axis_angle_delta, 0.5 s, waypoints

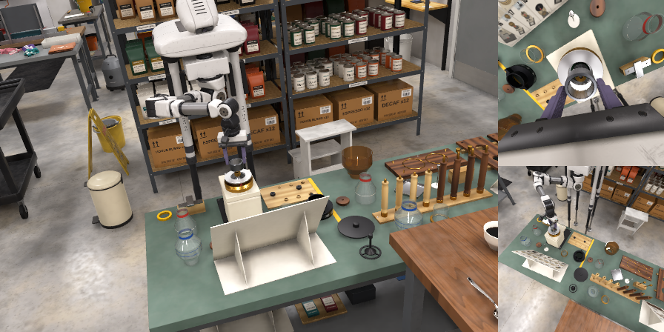R 725 0 295, -1 -1 -100, -26 -97 1, 57. Base. Camera 2274 -204 1117, -87 14 -48, 23 97 -12

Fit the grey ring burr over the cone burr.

position: 0.1 0.1 -3.0; gripper: 4.7
base: 0.0 0.0 0.0
